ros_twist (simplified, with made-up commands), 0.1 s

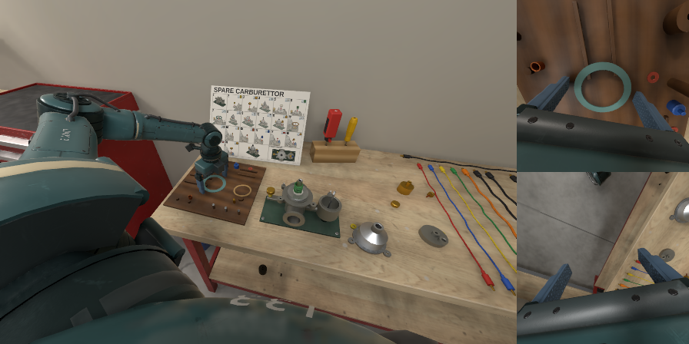R 362 -318 1101, -1 0 -100, 50 87 0, 110. L 403 505 824, -2 11 -99, 100 2 -2, 105. Base. Head 38 42. Camera 96 52 1334, 59 46 -66, 61 -79 0

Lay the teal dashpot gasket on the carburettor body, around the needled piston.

right_twist: {linear: {x: 0.000, y: 0.000, z: 0.000}, angular: {x: 0.00, y: 0.00, z: 0.00}}
right_gripper: {position: 0.110}
left_twist: {linear: {x: 0.001, y: 0.002, z: -0.004}, angular: {x: -0.05, y: 0.07, z: 0.00}}
left_gripper: {position: 0.102}
cmd_vel: {linear: {x: 0.000, y: 0.000}, angular: {z: 0.00}}
head: {pan: 0.00, tilt: 0.00}
